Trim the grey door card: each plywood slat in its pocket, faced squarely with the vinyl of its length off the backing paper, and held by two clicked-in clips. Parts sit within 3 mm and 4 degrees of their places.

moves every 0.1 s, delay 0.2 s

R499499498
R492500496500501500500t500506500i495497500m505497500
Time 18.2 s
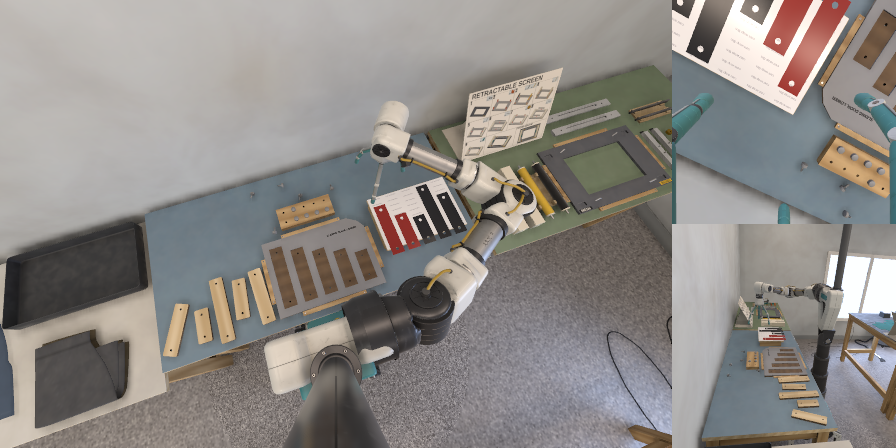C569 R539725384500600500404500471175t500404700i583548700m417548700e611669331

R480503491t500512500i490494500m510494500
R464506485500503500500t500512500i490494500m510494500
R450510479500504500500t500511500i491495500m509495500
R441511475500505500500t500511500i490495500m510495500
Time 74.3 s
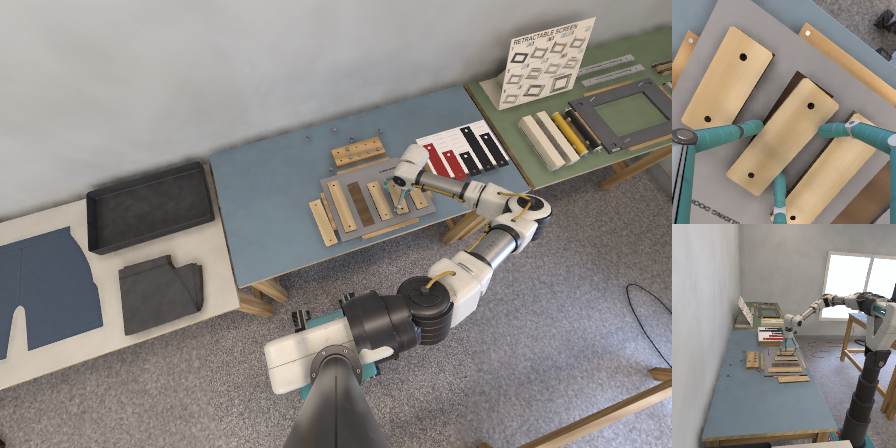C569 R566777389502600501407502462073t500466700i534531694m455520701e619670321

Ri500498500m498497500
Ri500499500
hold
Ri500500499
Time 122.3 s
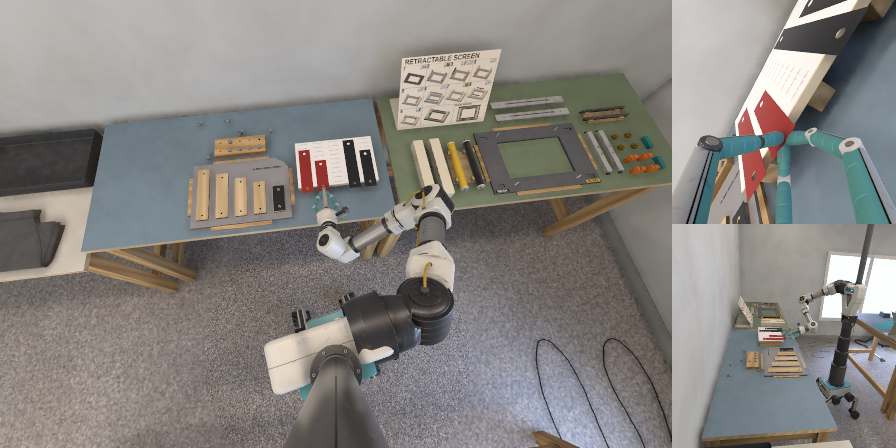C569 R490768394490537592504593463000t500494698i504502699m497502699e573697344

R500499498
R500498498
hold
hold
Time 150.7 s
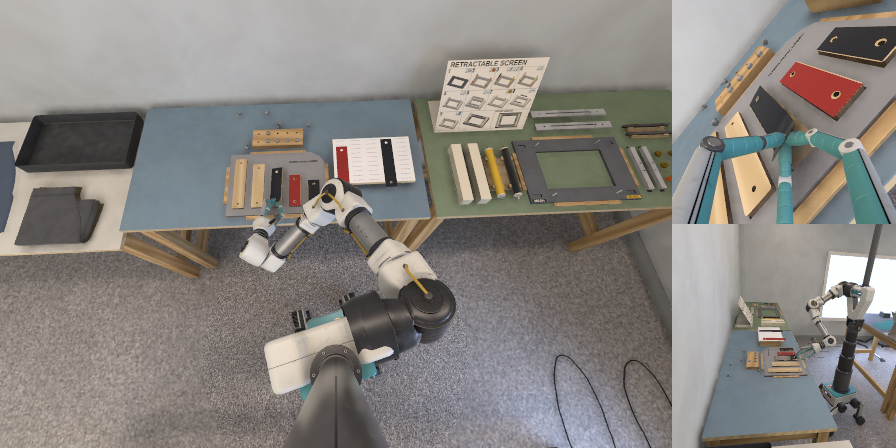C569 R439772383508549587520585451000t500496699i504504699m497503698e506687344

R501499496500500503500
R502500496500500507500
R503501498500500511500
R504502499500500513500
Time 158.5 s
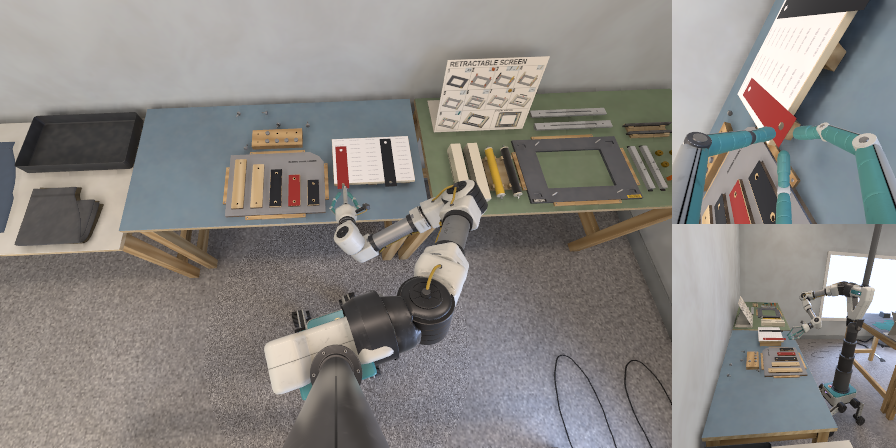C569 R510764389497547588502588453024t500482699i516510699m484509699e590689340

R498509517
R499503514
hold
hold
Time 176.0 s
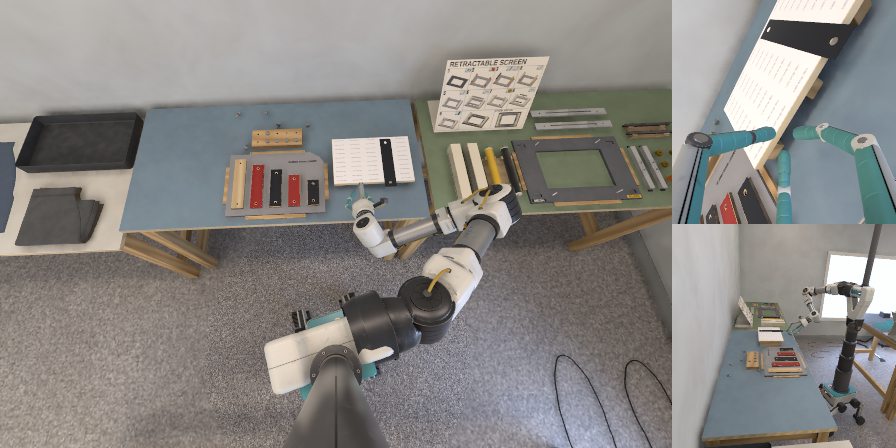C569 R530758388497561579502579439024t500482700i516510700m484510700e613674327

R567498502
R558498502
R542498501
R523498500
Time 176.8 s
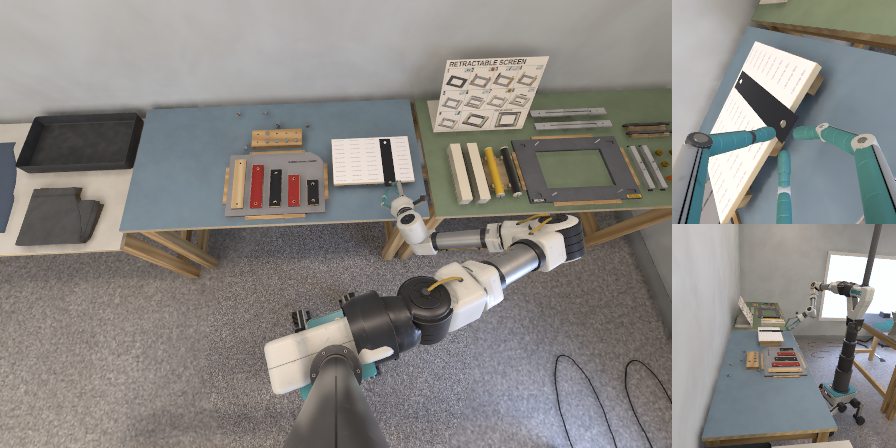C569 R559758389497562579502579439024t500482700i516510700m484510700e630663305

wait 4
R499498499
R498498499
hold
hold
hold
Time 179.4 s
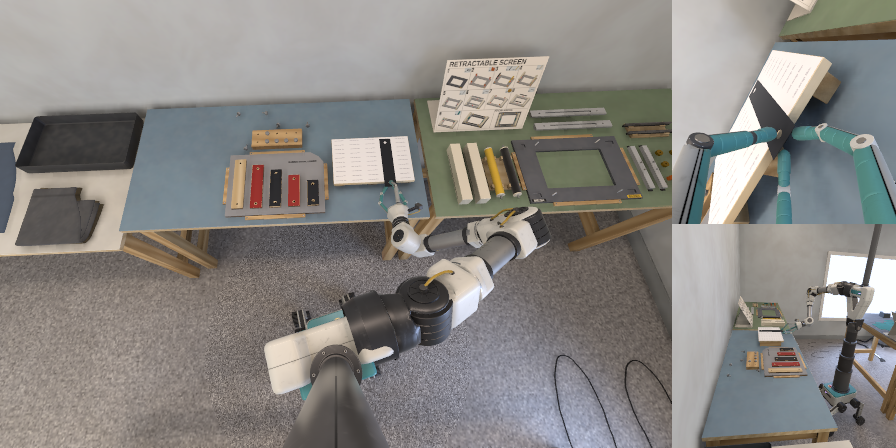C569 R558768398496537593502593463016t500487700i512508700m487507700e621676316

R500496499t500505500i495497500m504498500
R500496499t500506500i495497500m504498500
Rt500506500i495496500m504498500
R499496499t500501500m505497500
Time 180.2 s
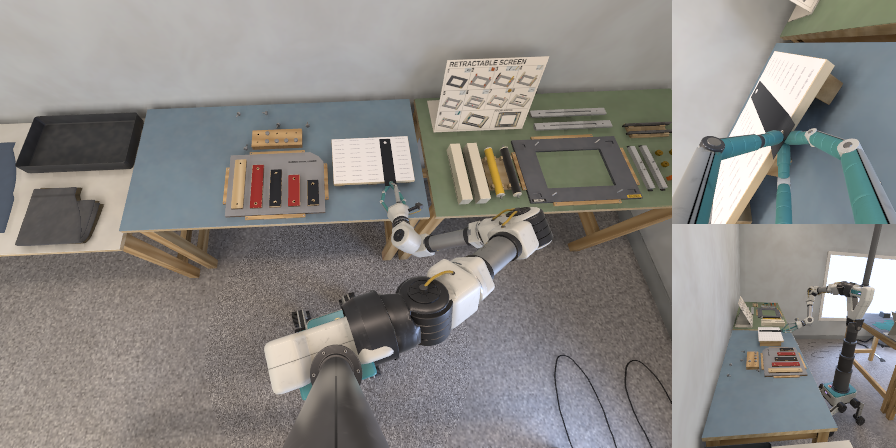C569 R558766398496538593502593462002t500492700i504503701m493504701e622675315

R499469521490500499500t500523490i475485486m524486486
R499466523488500500500t500523490i474484486m526485486
R499463525489500500500
R499463527489500500500
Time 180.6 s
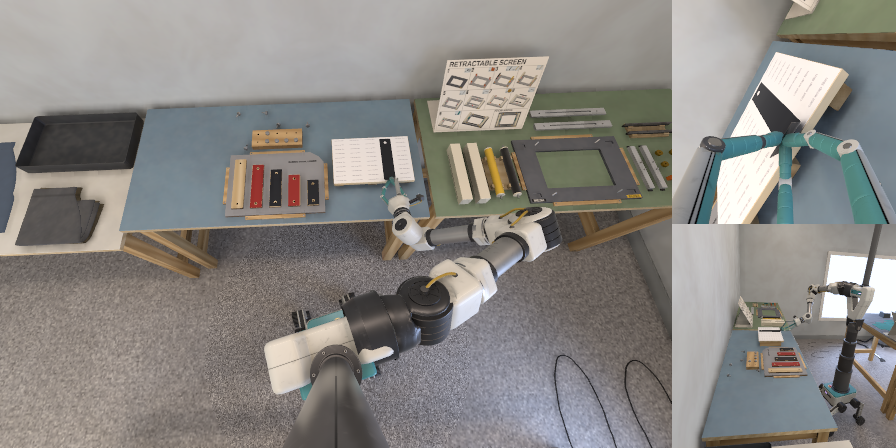C569 R558759403497547588502588453000t500494700i501503699m494506698e625669313

R498466527488500499500
R498464523488500499500
R498462524489500499500
R498462529490500500500
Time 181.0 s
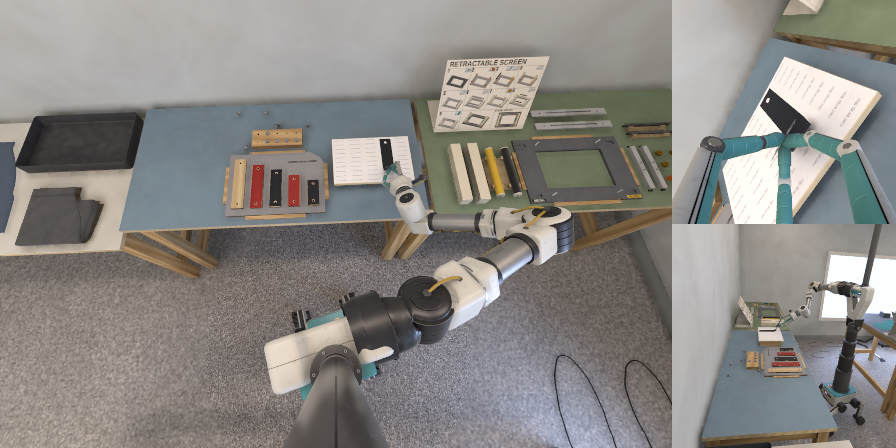C569 R558747412497560580503580440000t500495699i501503699m494504699e628663310

R497463533491500500500
R496464534492500500500
R496463534492500499500
R497463534492500499500
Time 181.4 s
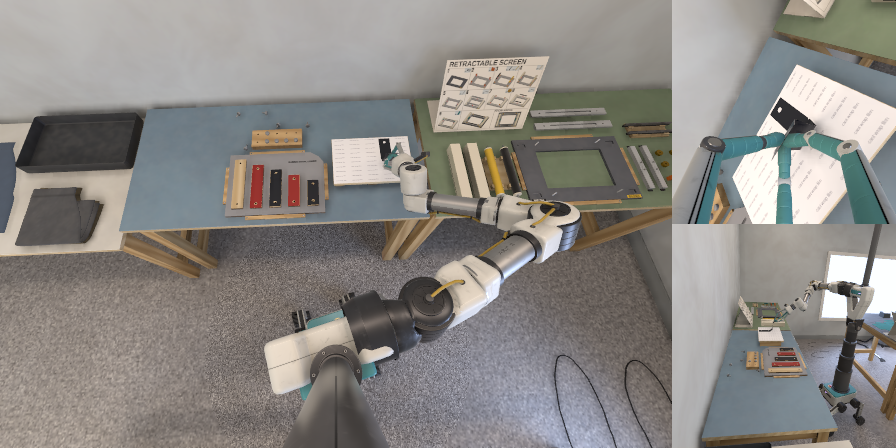C569 R558737421497567574503574433000t500495699i501503699m494504699e626659313

R497463534491500499500
R497463534491500499500
R496463534491500500500
R497463534492501499500e480483527
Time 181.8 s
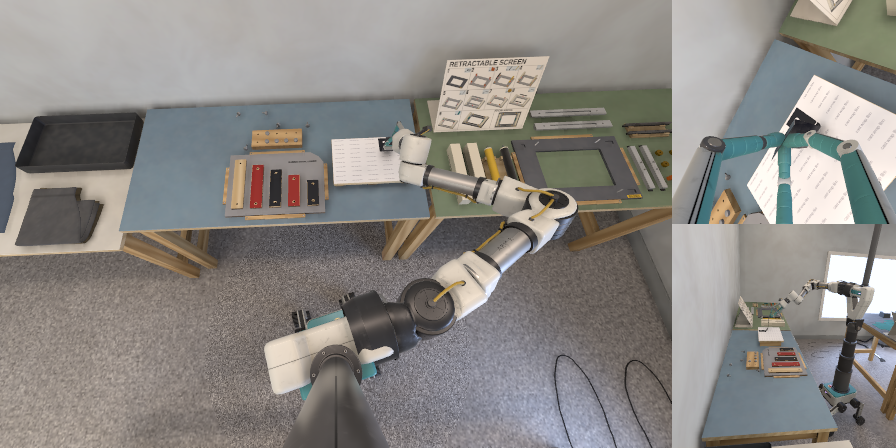C569 R557726433497574567504567426000t500495699i501503699m494504699e622656320

R496463534492501500500
R497463533492500499500
R497465524
R496468514497500500500
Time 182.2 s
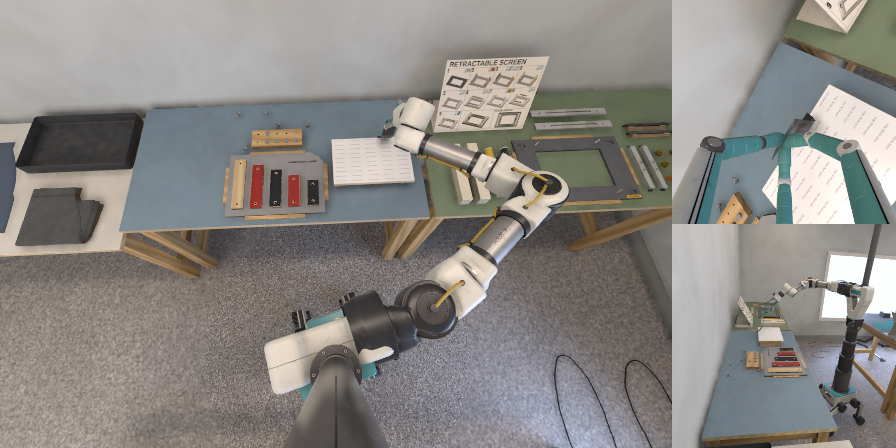C569 R557715444498580560503560420000t500495699i501503699m494504699e615650329

R487474504
R475480500500501500500
R455487499500501499500
R440493499500502499500e468495527
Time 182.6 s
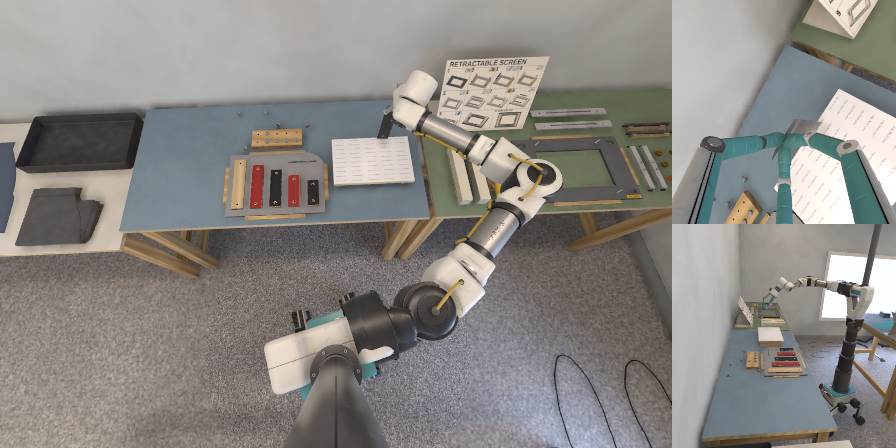C569 R553707448497582557503557418000t500495699i501503699m494504699e611647333

R430497499e462495530
R427498498500502500500e458494530
R427498498
R426498498500502500500
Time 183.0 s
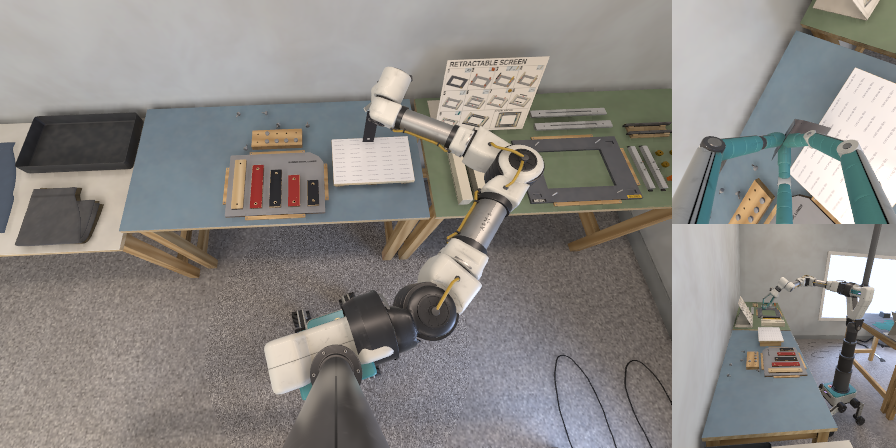C569 R533705448499582557502557418000t500495699i501503699m494504699e599645342

R427498498
R426499498
R427499498500501500500e443496522
R426498498500501500500e439497520
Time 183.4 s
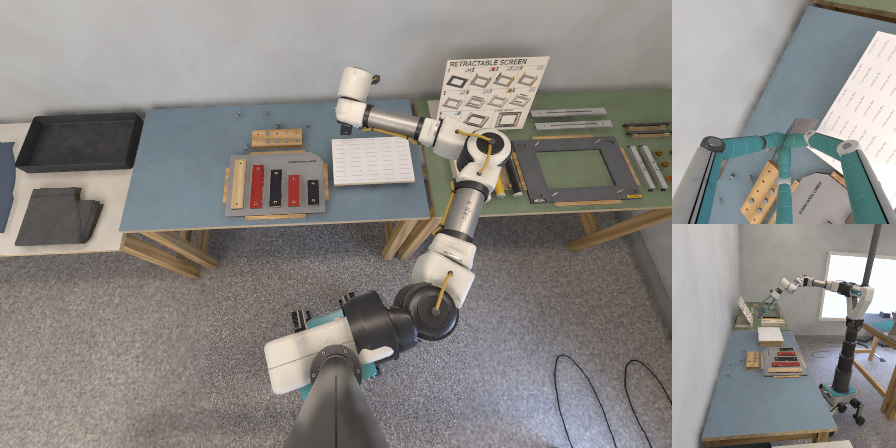C569 R509705448500582557500557418000t500495699i501503699m494504699e582644352

R427498498500502500500e437499517
R427498498e434501514
R427499498e433500510
R427498498500501500500
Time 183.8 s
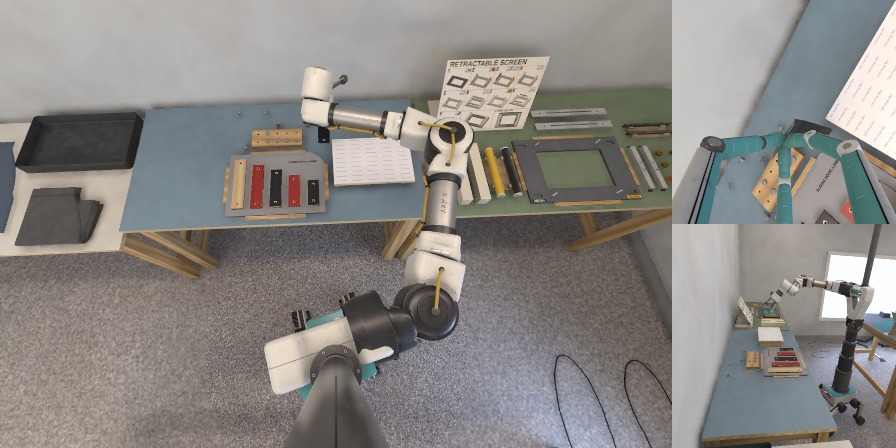C569 R485705448501583556499556417000t500495699i501503699m494504699e562643358

R427498498
R427498497500502500500
R427499497
R428498497
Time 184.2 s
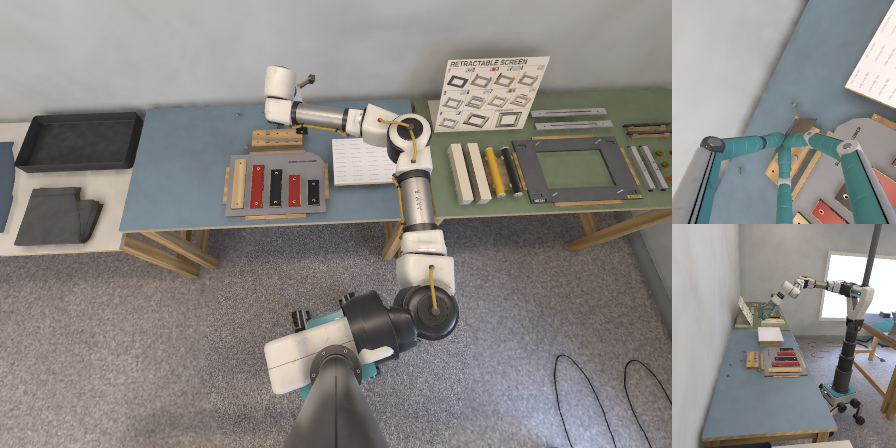C569 R462705448502583556498556417000t500495699i501503699m494504699e538643359

R436499497501501501500
R447498497501501501500
R467498498
R484498498
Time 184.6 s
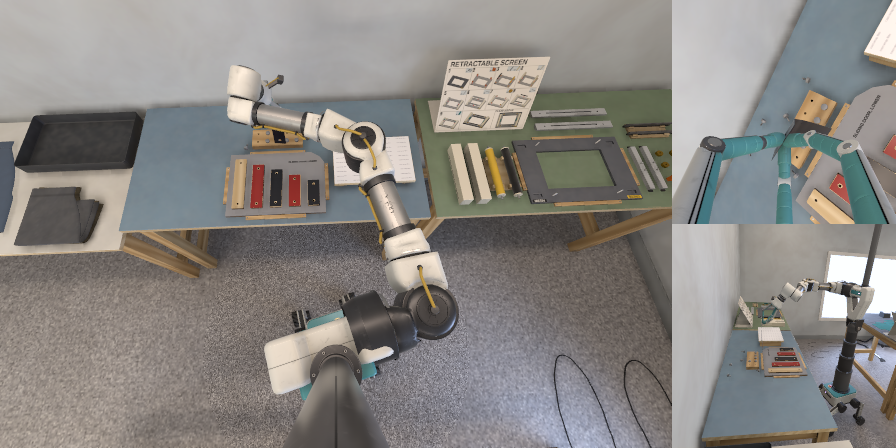C569 R439705448503583555496555417000t500495699i501503699m494504699e514646354

hold
hold
hold
hold
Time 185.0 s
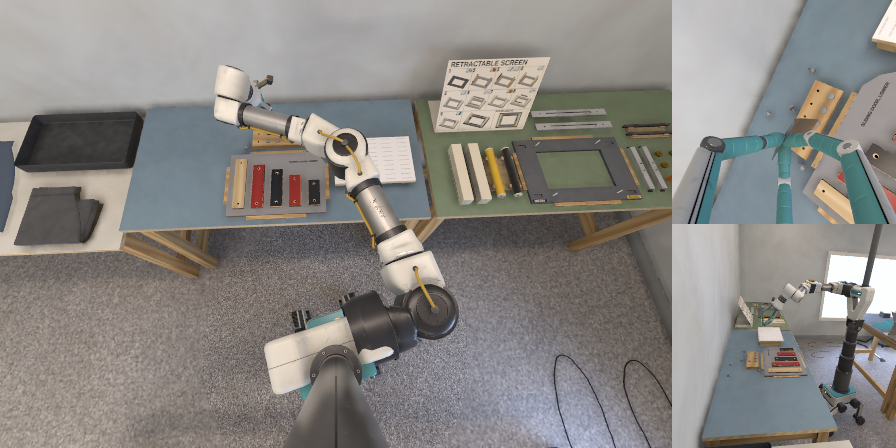C569 R437705449503583556496556417000t500495699i501503699m494504699e510646353

hold
hold
hold
R499499497
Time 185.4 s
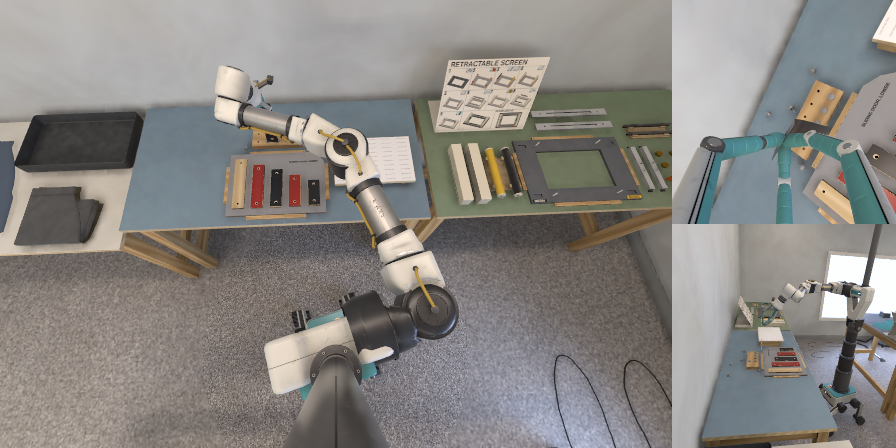C569 R437705449503583556496556417000t500495699i501503699m494504699e509646353

hold
hold
hold
B500501501
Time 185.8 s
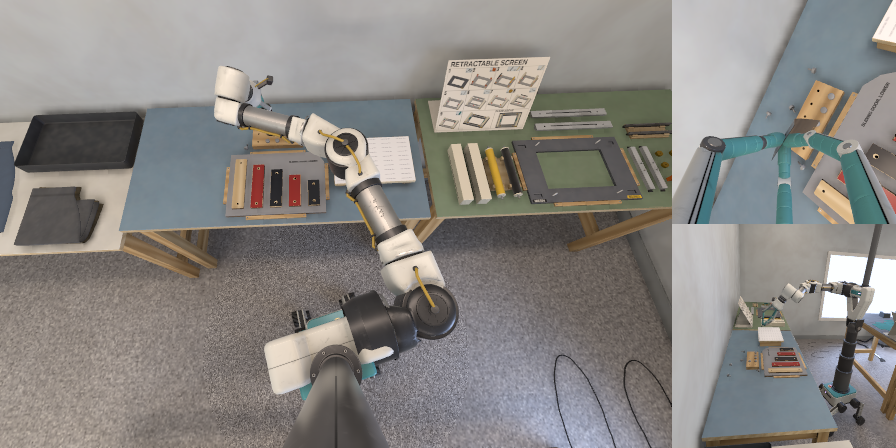C569 R437705448503583556496556417000t500495699i501503699m494504699e509646353

B503510506
B507524514
B511538521
R489500496500500498500 B513544524
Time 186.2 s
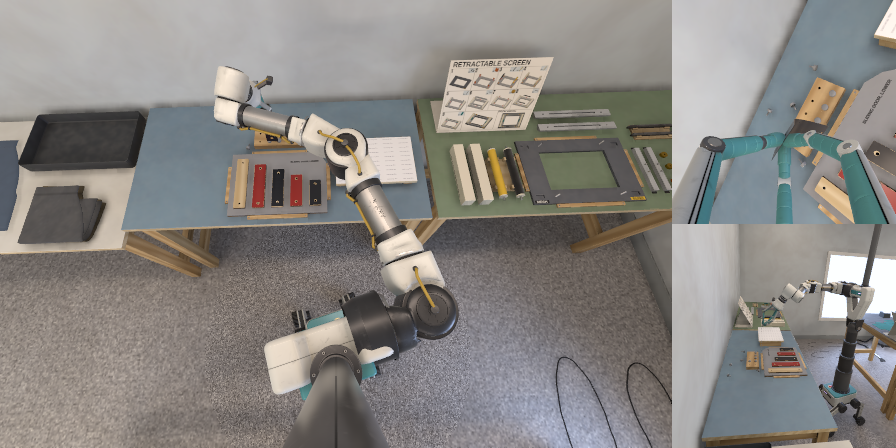C569 R434704448502583556495556417000t500495699i501503699m494504699e503646352

B512541523
B508528517
B504511508
hold
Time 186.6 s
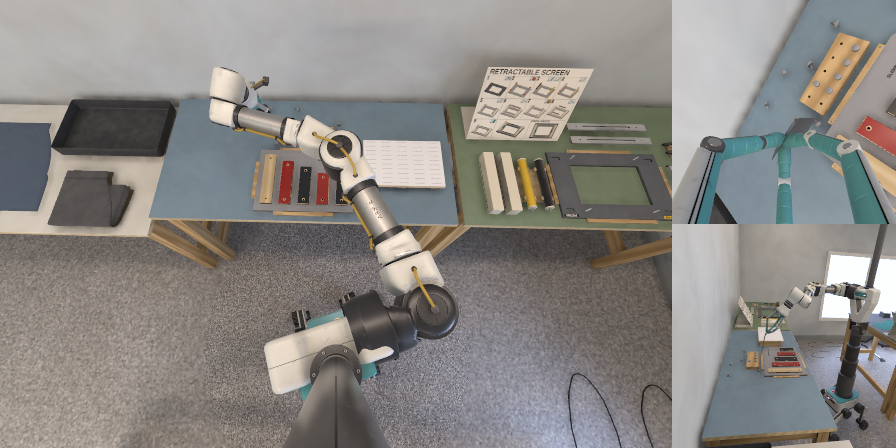C569 R437705447504583556497556417000t500495699i501503699m494504699e511646352

R518498504
hold
hold
hold
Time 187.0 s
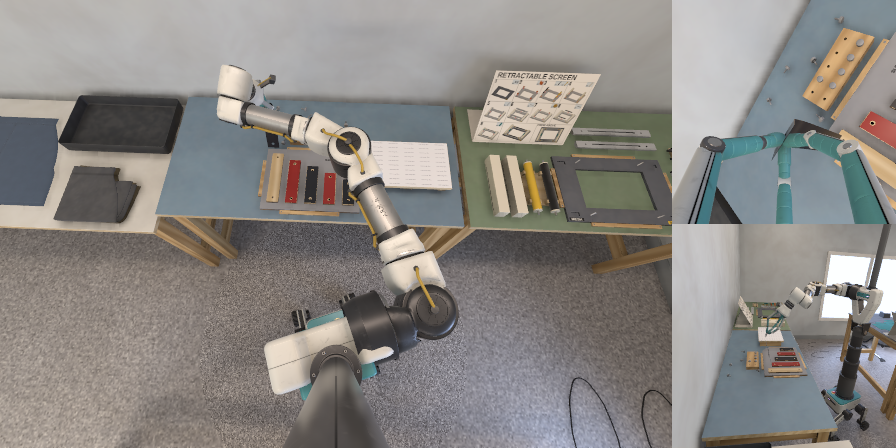C569 R439705449503583556496556417000t500495699i501503699m494504699e511646353

hold
hold
hold
hold
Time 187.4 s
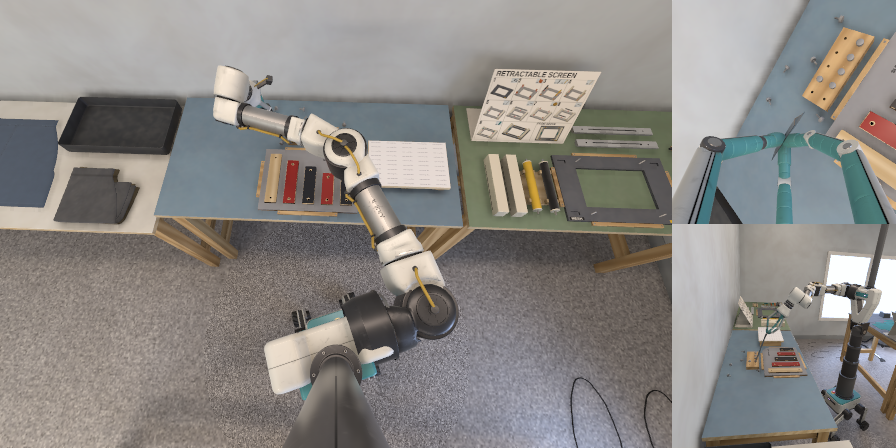C569 R436705448503583556496556417000t500495699i501503699m494504699e509646352

hold
hold
hold
R500513499
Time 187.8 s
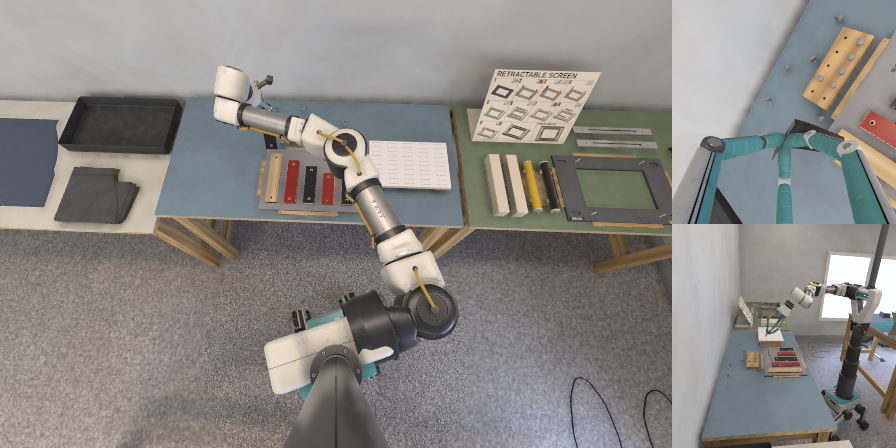C569 R437705449503583556496556417000t500495699i501503699m494504699e509646352

R500528499
R500541498
R499543496
R499534488500500501500
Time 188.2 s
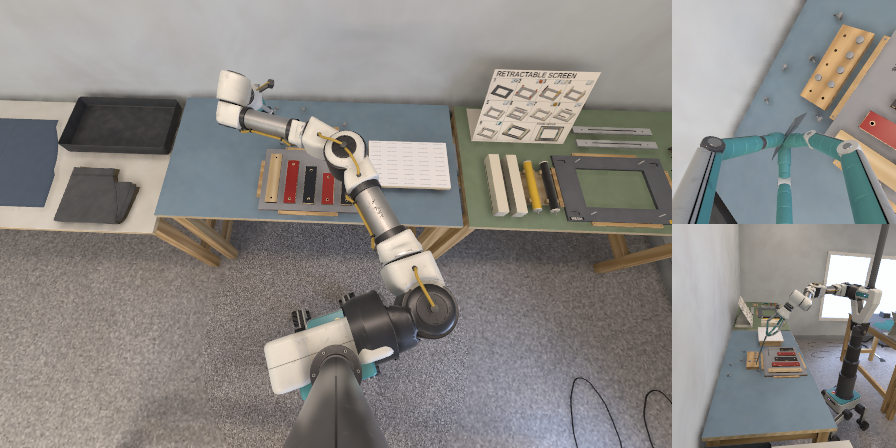C569 R437712449503583556496556417000t500495699i501503699m494504699e509650353

R499522480499500501500
R499510473497500501500
R499504468496500500500e515497504
R499501464494500500500
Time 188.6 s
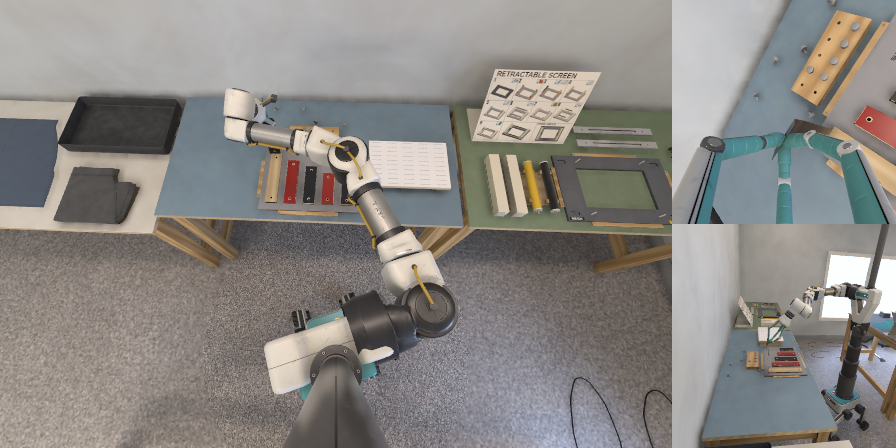C569 R437722444503584555496555416000t500495699i501503699m494504699e512655354

R498500463492500500500
R498502464488500500500
R498505466485500501500
R498507471485500500500
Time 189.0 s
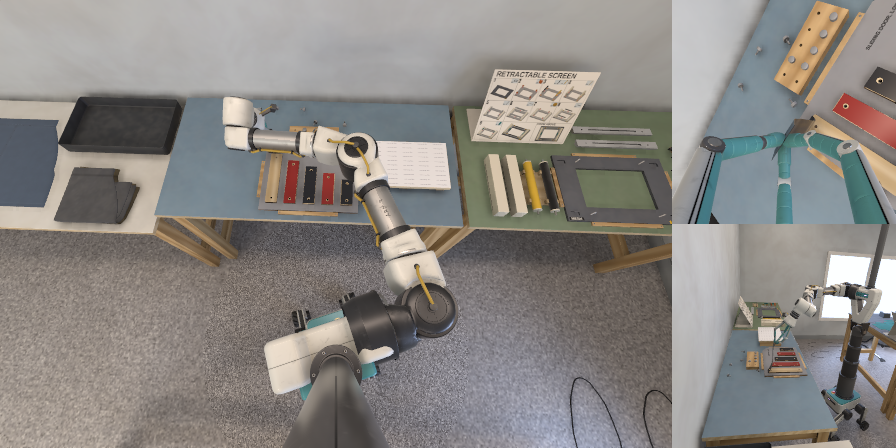C569 R436723432502588548496548412000t500495699i501503699m494504699e517654356

R499507478488500500500
R499504486
hold
hold
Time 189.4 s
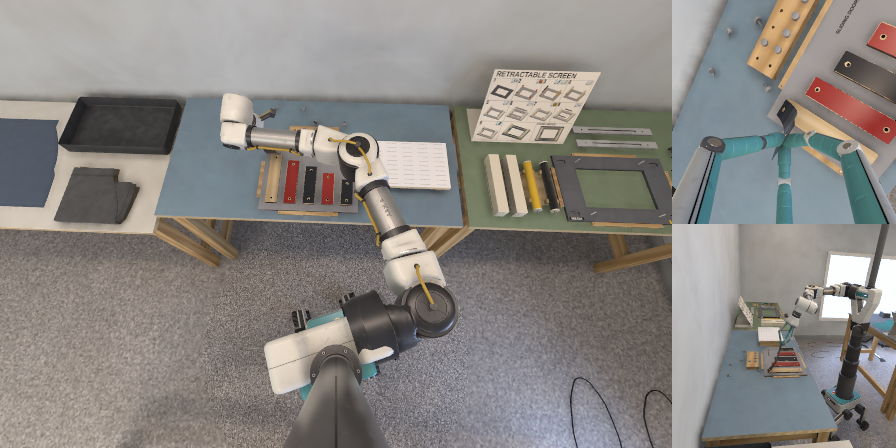C569 R436726424502594535495535406000t500495699i501503699m494504699e516654355

R499499498499500500500
hold
hold
hold
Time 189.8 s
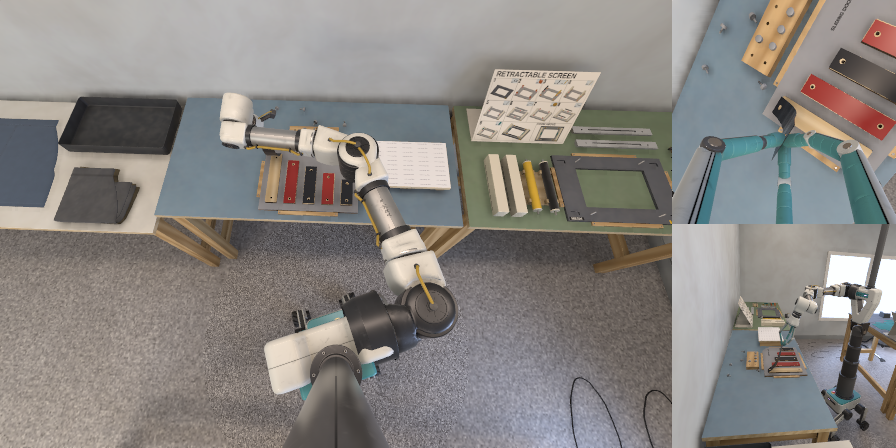C569 R436726423502594533495533406000t500495699i501503699m494504699e516654355

R493501497500499496500
R486504495500499491500
R478508492500499487500
R474511490500499484500
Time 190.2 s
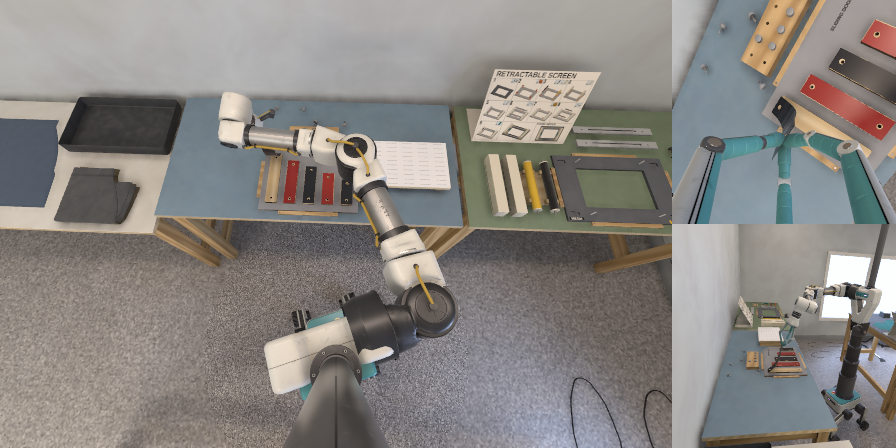C569 R434727423505594533497533406000t500495699i501503699m494504699e510654353

R476514485501498485500
R480521477502499487500
R489525473505499490500
R497526472508499494500
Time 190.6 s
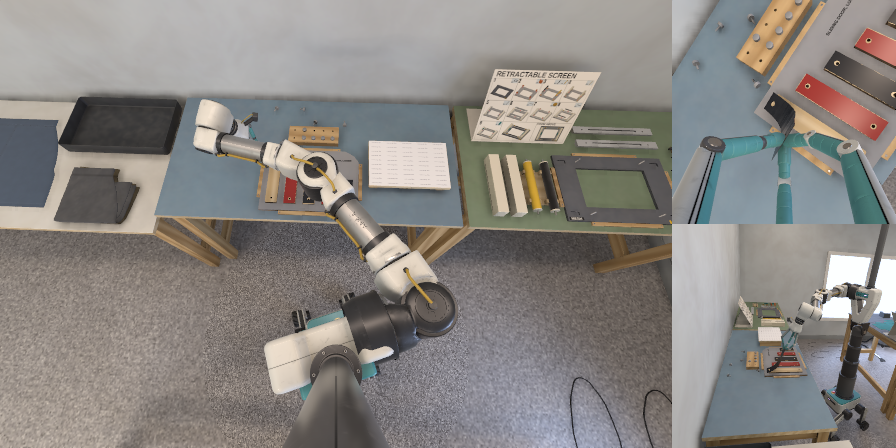C569 R428732419520592533504533406000t500495699i501503699m494504699e488658341

R503524473511498497500e529519519
R506525471513497499500
R506529467514497500500
R506531464515496500500
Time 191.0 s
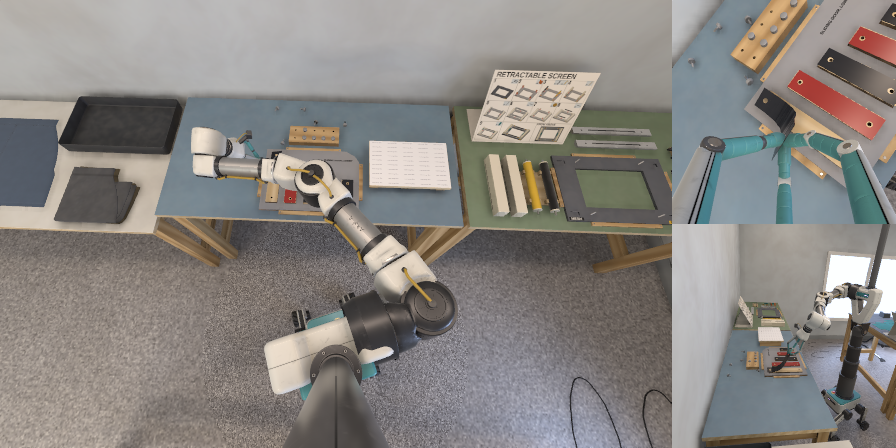C569 R428740411524587543508542410000t500495699i501503699m494504699e495664344

R506534462516496499500
R507536465518496499500
R506539468520496499500
R507541471521496499500
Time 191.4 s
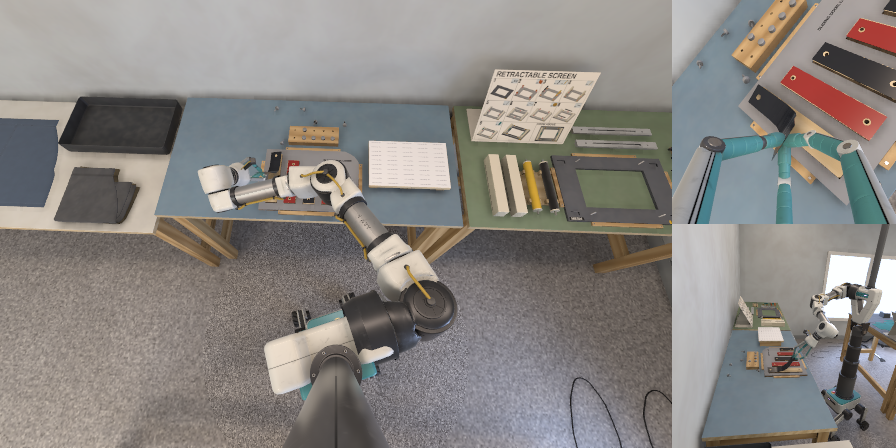C569 R429751401523577560512558420000t500496699i501503699m494504699e501672347

R507542472522496499500
R507541473521495499500
R506538476520495499500
R505530481515496500500e496534482
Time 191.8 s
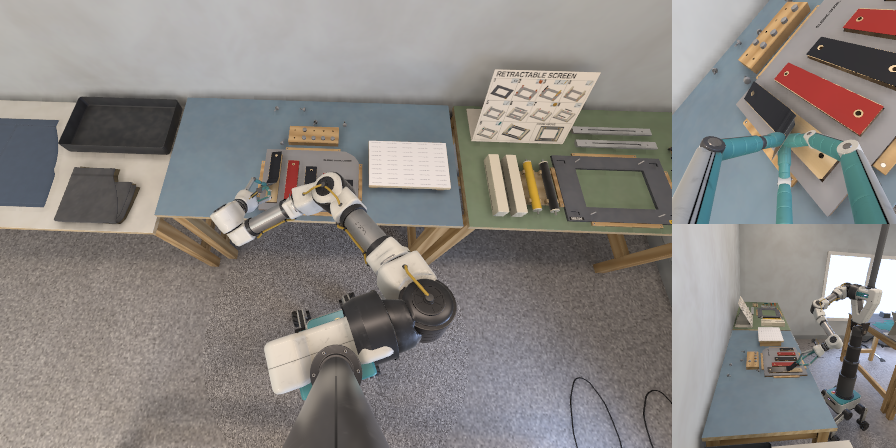C569 R431764393520560577517576437000t500496699i501503699m494504699e500683343

R503521486510498500500e499528485
R502511490505499500500e501519491
R501505495
hold
